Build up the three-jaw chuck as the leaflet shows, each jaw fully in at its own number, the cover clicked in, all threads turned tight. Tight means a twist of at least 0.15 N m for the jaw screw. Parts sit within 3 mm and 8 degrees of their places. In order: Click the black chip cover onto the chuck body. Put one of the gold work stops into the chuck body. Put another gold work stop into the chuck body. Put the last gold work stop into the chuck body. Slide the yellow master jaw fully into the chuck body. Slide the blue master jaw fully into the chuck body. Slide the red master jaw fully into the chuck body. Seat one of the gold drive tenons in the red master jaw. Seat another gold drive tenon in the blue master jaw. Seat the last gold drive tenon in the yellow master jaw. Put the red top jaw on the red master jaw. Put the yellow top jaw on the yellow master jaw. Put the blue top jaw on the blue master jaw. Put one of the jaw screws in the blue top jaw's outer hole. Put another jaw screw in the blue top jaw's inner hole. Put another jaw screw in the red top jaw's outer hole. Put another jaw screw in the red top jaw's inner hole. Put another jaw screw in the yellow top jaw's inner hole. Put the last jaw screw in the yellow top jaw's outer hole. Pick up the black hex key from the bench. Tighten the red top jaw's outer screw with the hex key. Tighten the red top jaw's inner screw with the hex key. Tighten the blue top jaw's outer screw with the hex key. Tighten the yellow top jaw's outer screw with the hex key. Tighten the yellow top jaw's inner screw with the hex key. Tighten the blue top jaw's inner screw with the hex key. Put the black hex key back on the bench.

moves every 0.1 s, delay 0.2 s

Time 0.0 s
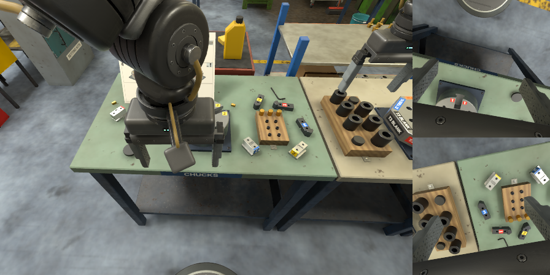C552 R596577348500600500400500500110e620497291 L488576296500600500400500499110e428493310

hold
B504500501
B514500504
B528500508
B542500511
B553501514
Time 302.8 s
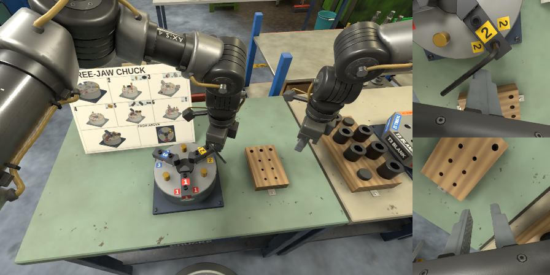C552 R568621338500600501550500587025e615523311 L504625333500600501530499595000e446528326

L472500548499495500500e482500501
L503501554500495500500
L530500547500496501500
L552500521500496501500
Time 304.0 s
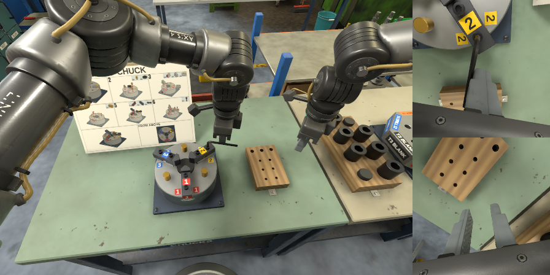C552 R568620338500600501550499587025e615523311 L511626344500600501518499598000e459532324

hold
hold
hold
hold
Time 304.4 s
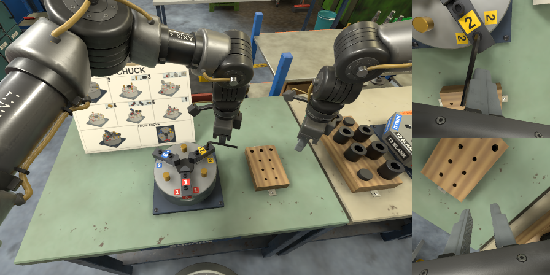C552 R568621338500600500550500587025e615523311 L511626344500600501518500598000e458532324

L502497507
L503493513500500500518
L502486511e505488496
L498482502
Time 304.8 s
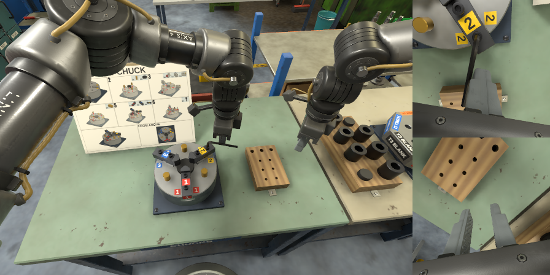C552 R568621338500600500550500587025e615523310 L511625345500600500518500598000e458532324

L487485493500500502500
L475493487500500504500
L470500487501500504500
L473504489501501503500
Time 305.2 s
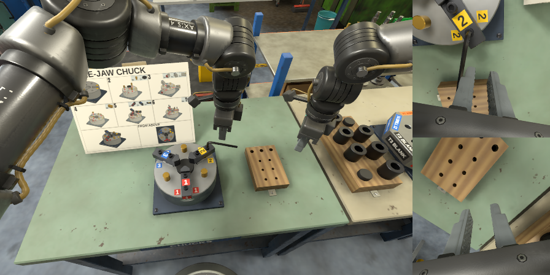C552 R568621338500600500550500587025e615523311 L509620346498600500518500598018e456527323

L484510493500501502500
L494514497
L500516499
L501514500
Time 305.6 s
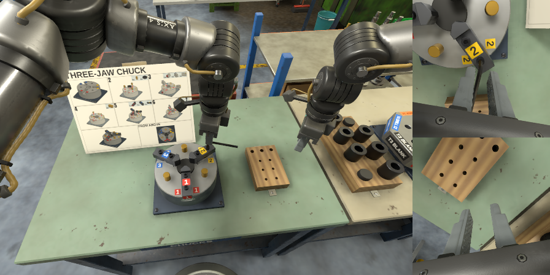C552 R568621338500600500550500587025e616523311 L501622342495600501519500598018e452528325

hold
L499503500
hold
hold
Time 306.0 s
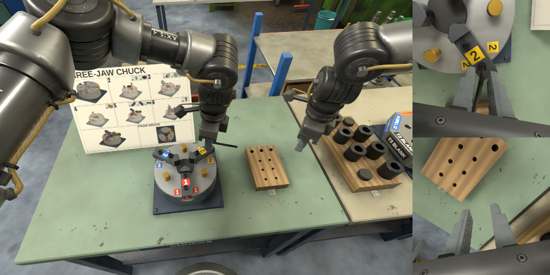C552 R568621338500600500550500587025e615523310 L501627342494600501519500598018e451530325

hold
L500500500500500500482
L500500500
hold
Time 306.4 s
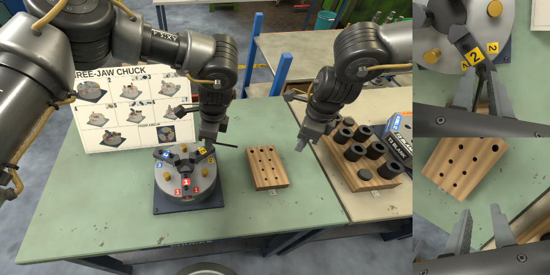C552 R568621338500600500550500587025e615523311 L501626342494600501519500598018e452530325

hold
hold
hold
L499500500500508499500
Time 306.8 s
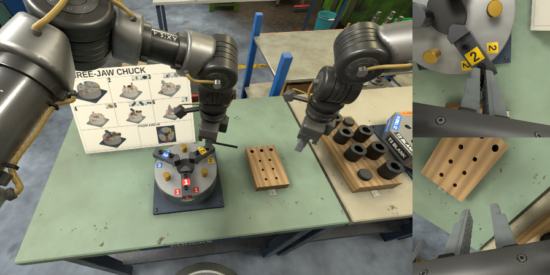C552 R568621338500600500550500587025e615523311 L501627342494600501519500598005e452530325

L499500499499522497500
L498501499498535496500
L497501499498540496500e493490499
L497501499499541498500
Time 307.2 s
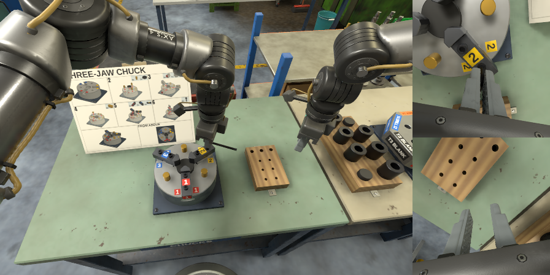C552 R568621338500600500550500587025e615523311 L500627342498600501543500591005e449529326

L498501499500541500500
L498501499500542501500
L498501499500542501500
L498501499500542500500
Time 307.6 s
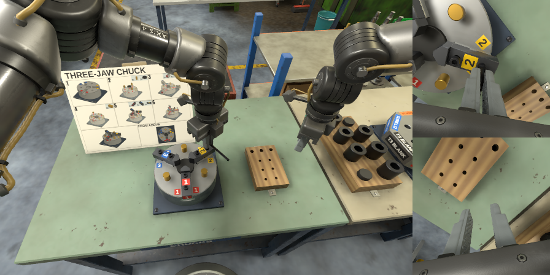C552 R568621338500600500550500587025e615523311 L500627342500600500579500561005e448526325

L497501500500542500500e505490496
L498501500500535500500
L498501500500520500500
hold
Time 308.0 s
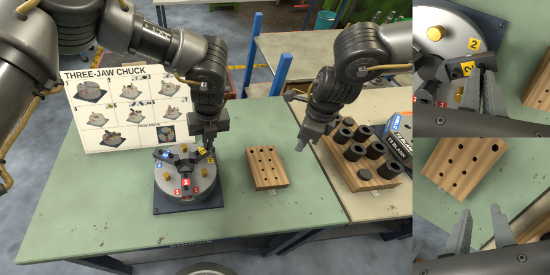C552 R568621338500600500550500587025e615523311 L500627342499600500599501512007e450523324

hold
hold
L498500499501483499500
L498499499501467499500
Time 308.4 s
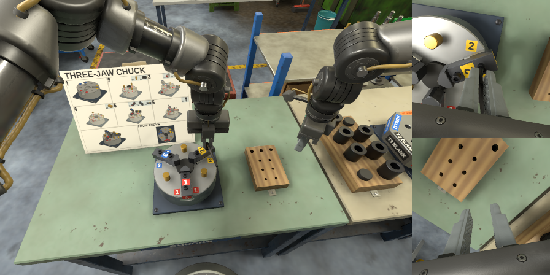C552 R568621338500600500550500587025e615523311 L500626342499600500600501502008e451521323

L498494499500470499500
L498489498499488500500
L493487495500508500500e495485496
L490488491500520500500
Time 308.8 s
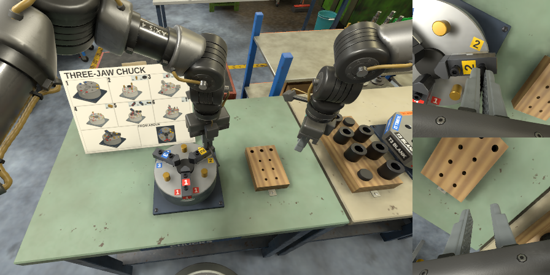C552 R568621338500600500550500587025e615523310 L499625341500600500594500533005e449522323

L485491488500528500500
L484493488500529500500
L486496491500525500500
L490497493499518500500
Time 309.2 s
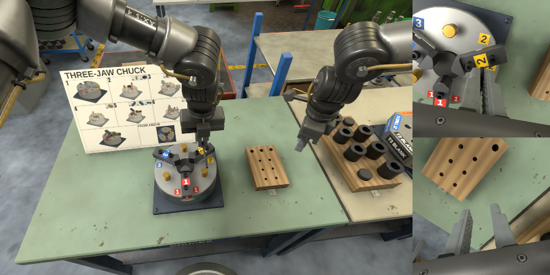C552 R568621338500600500550500587025e615523311 L494621338500600501600500502005e445516322

L495498496499509500500
hold
L500500500500501500500
hold
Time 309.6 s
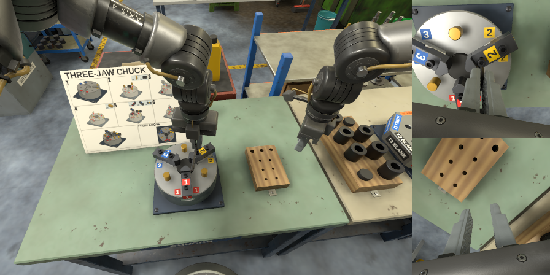C552 R568621338500600500550500587025e615523311 L492620336500600500599500486005e443514322

hold
hold
L500502501494497501500
L500505502488496502500
L500507503483496502500
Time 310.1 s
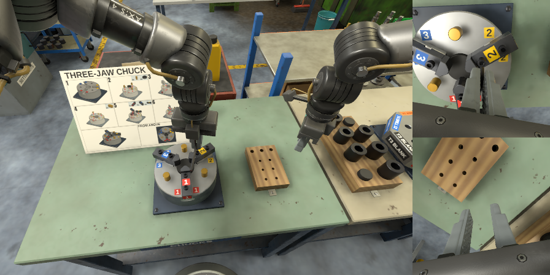C552 R568621338500600500550500587025e615523310 L492620336500600500599500485005e443514322

L500507503482498502500
L500506502487500501500
L500506500
L500504499
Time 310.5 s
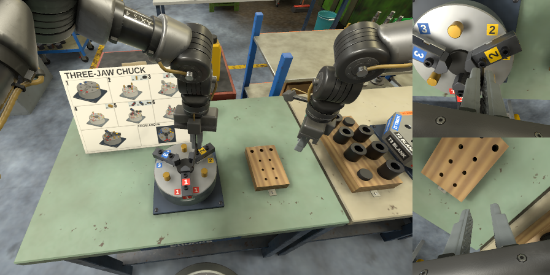C552 R568621338500600500550500587025e615523310 L492622337498598481599500489005e446520323

L500503499
L500502501
L500501502501500500500
L500502501506500500500
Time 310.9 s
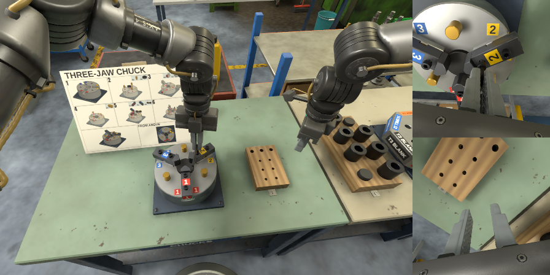C552 R568621338500600501550500587025e615523311 L492624337497597476599500489005e447522324

L500501499512500499500
L499501498517500498500e489487497
L499501498516499498500
L499502498511499498500
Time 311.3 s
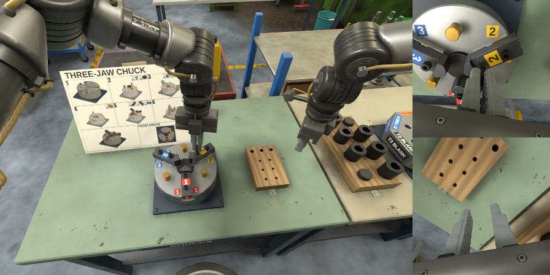C552 R568621338500600500550500587025e615523311 L492625337498599486599501489005e445520324

L500503499507500499500
hold
hold
hold
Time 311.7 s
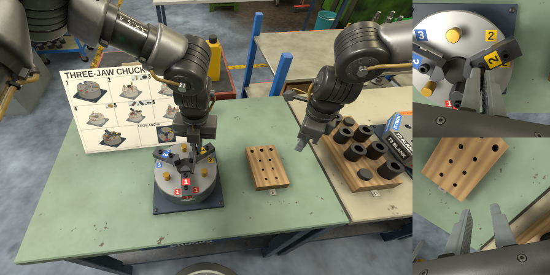C552 R568621338500600500550500587025e615523311 L492625336500600500599500489005e443518323

L500501500500500500511
hold
hold
hold
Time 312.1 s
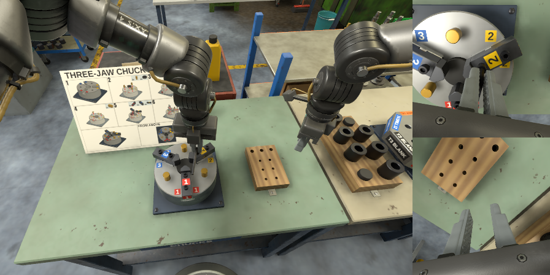C552 R568621338500600500550500587025e615523311 L492625336500600501599500489015e444518323

L500499506
L502496517
L511495519
L528497510
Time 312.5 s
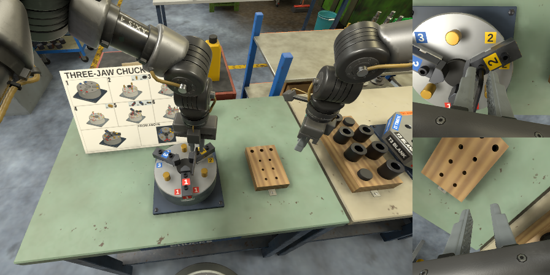C552 R568621338500600500550500587025e615523311 L492625338500600501599500489016e444518323

L532499489499501500484
L520500469
L499499459500500500500e496491498
L483499461
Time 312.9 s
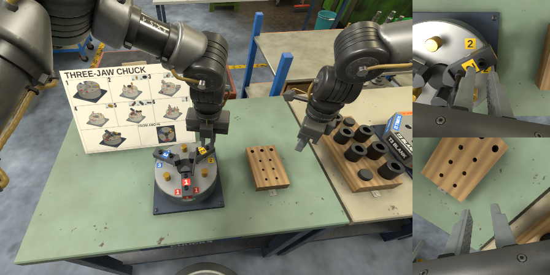C552 R568621338500600500550500587025e615523310 L501624337500600500599500488011e451519322

L480499472
L487500486
hold
hold
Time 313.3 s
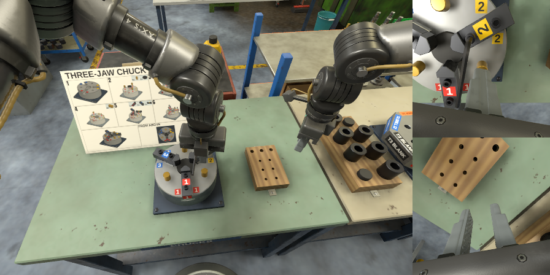C552 R568621338500600500550499587025e616523311 L496624326500600501599500489000e447516322

hold
L499500500
hold
L493500499
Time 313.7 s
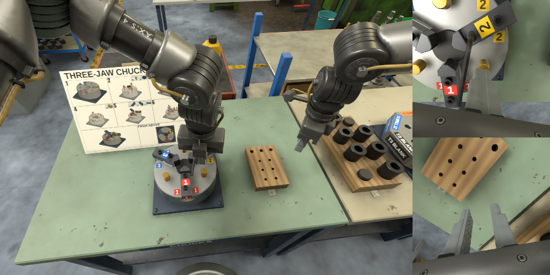C552 R568621338500600500550500587025e615523311 L496624326500600500599500489000e446516322

L485501498
L473501503
L463500514
L464500530500499500500
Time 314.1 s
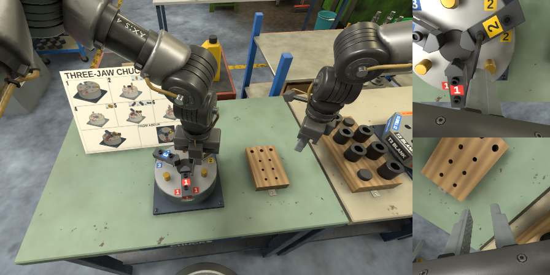C552 R568621338500600500550500587025e615523311 L492625325500600500599500489000e444516322

L477500547500497500500e484502501
L502500553500496500500
L530500547500496500500
L550500524501496500500
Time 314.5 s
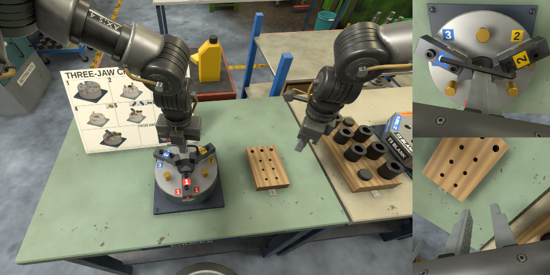C552 R568620338500600501550499587025e616523311 L482624341500600500600500492000e436517323

L558500496501496500500
L546500469501496500500
L523500449500496500500e516496496
L492500446500495500500
